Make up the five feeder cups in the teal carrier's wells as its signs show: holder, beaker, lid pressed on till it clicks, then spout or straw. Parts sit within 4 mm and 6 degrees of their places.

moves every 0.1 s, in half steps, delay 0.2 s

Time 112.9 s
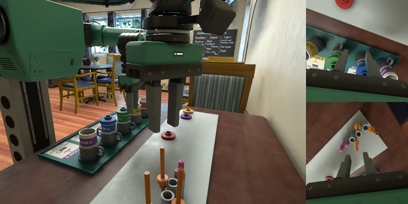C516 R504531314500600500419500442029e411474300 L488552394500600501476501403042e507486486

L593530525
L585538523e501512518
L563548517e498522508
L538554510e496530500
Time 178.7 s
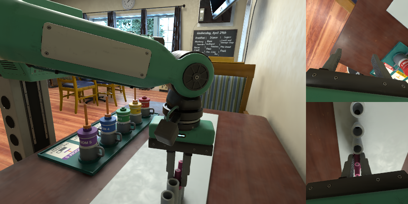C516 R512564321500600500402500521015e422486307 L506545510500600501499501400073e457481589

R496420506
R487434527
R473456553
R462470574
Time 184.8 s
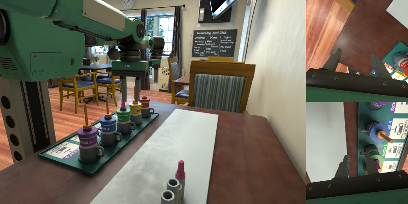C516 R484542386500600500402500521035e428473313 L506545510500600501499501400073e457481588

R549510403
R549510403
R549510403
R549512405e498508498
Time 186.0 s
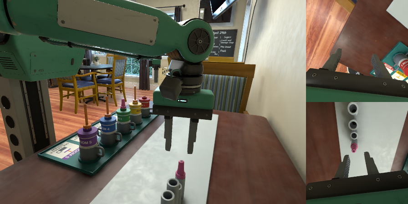C516 R515553329500600500402500521035e424482309 L506545510500600501499501400073e457481588

hold
hold
R498522500
R498544498
R498550498
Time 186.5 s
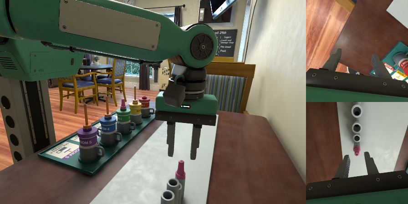C516 R515554329500600500402500521035e425483310 L506545510500600501499501400073e457481588

R498540500
R498522500
hold
hold
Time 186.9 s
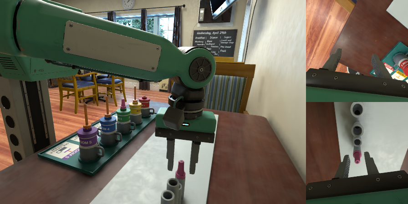C516 R515564328500600500402500521035e426487311 L506545510500600501499501400073e457481589

R498498500500500500474
R498498500
hold
hold
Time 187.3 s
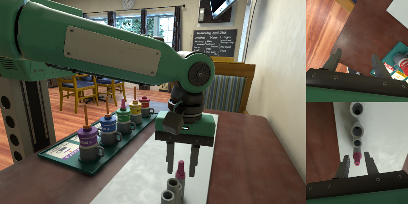C516 R515564328500600500402500521023e426487311 L506545510500600501499501400073e457481589

hold
hold
R496474500
R496454506
R490452538
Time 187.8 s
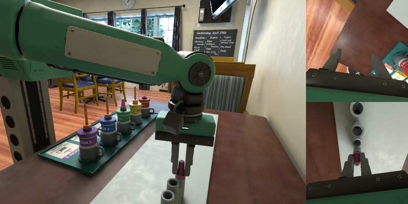C516 R515563329500600500402500521015e425486311 L506545510500600501499501400073e457481589

R484464571
R479472593
R477478601e517482513
R476478605
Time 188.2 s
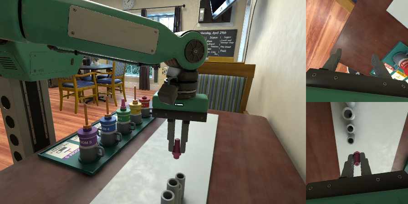C516 R513554342500600499402500521015e426482311 L506545510500600501499501400073e457481589

R478480605
R478482605
R476482605
R476482605
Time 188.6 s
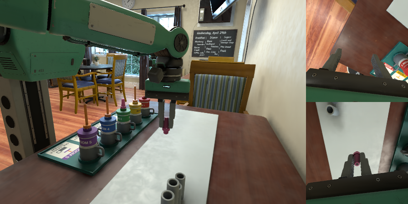C516 R508550365500600499402500521015e431479315 L506545510500600501499501400073e457481588

R476484605
R476484605
R476484605
R476486605e541488556
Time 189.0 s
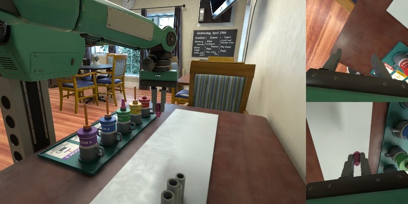C516 R504547388500600500402500521015e438477323 L506545510500600501499501400073e457481588

R478486607
R478486605
R476488605
R476488605
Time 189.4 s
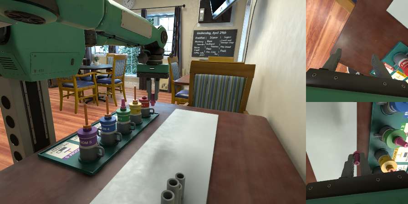C516 R499544411500600500402500521015e446475336 L506545510500600501499501400073e457481588

R476488605
R476490605
R476492605
R479496601
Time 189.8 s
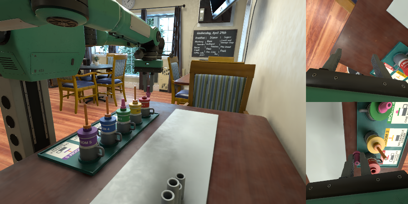C516 R495542434500600500402500521015e454474352 L506545510500600501499501400073e457481588

R479500595
R485512563
R490520532
R496516508
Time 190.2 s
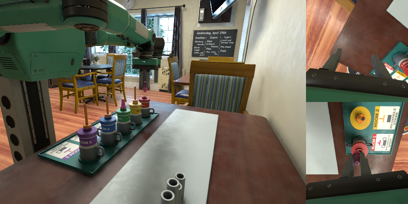C516 R491543454501600499402501521015e458475367 L506545510500600500499500400073e457481588

hold
R498498498
hold
R498500500
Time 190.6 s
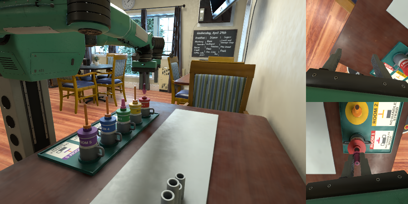C516 R491546455501600500402501521015e458476368 L506545510500600501498501400073e457481588

R498512496
R496524494
R496522496
R498516498
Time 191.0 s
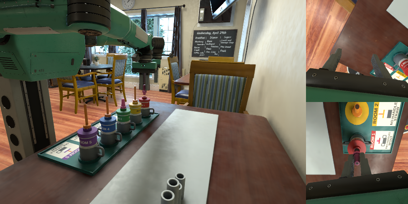C516 R491548455501600500402501521015e458478368 L506545510500600501499501400073e457481588

R498518498500500502500
R496524498
R496528498500500500500
R496530496
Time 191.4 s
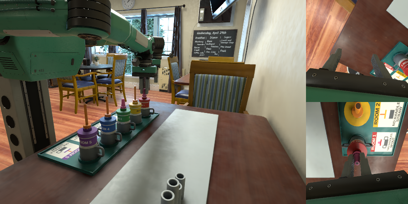C516 R491552454500600500402500521015e458480368 L506545510500600501499501400073e457481588

R496532496
hold
hold
hold
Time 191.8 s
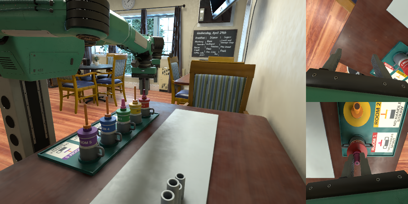C516 R491552454501600500402501521015e458480368 L506545510500600501499501400073e457481588

R496536496
R496542496
R498546496
R498550494
hold
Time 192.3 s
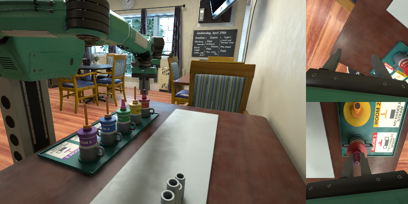C516 R491552455501600500402501521015e458481368 L506544510500600501499501400073e457481588

R496550494
hold
hold
R498526496
R498506498498500502515
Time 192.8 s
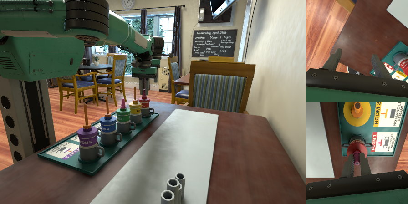C516 R491552455501600501402501521015e458481368 L506545510500600501499501400073e458481588

R498500498
hold
hold
R494492500
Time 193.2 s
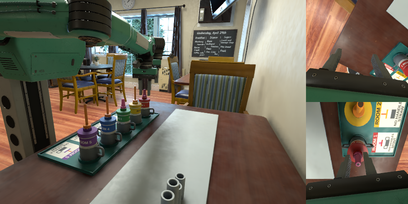C516 R491553454500600500402500521030e458481368 L507545510500600500499500400073e457481588

R496476500
R498452500
R498428498
R496410498500500500540
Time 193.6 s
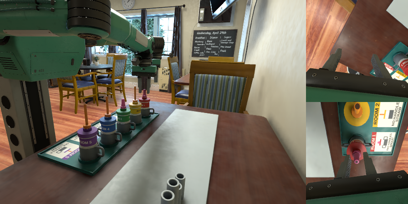C516 R491548455500600500402500521030e458477368 L506545510500600501499501400073e457481588

R496402498
R496402500
R490416495
R481432487
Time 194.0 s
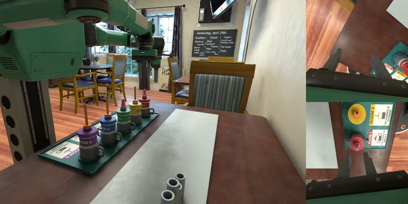C516 R491527454500600500402500521030e457467367 L506545510500600501499501400073e457481588

R458452468
R437468451
R427482444
R429492444
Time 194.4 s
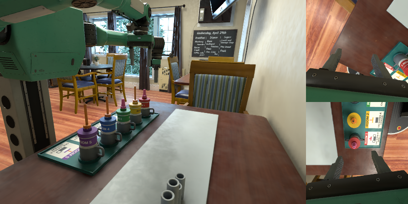C516 R483516449500600500402500521070e454460359 L506545510500600500499500400073e457481588

R442500457
R459502472
R479502485
hold
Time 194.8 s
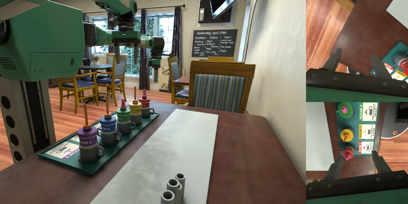C516 R471515439500600500402500521070e450459348 L506545510500600501499501400073e457481588

hold
R496500500
hold
hold
hold
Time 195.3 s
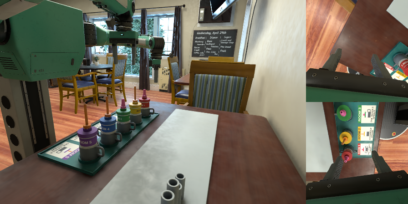C516 R470516439500600500402500521070e450459347 L506545510500600501499501400073e457481588

hold
hold
hold
hold
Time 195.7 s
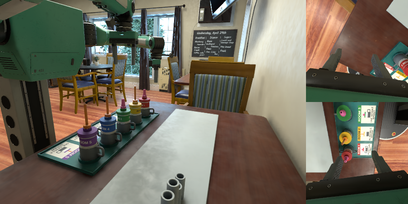C516 R470516439500600500402500521070e450459347 L506545510500600501499501400073e457481588

hold
hold
hold
hold
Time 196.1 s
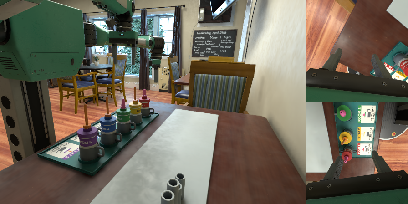C516 R470516439500600500402500521070e450459347 L506545510500600501499501400073e457481588

done
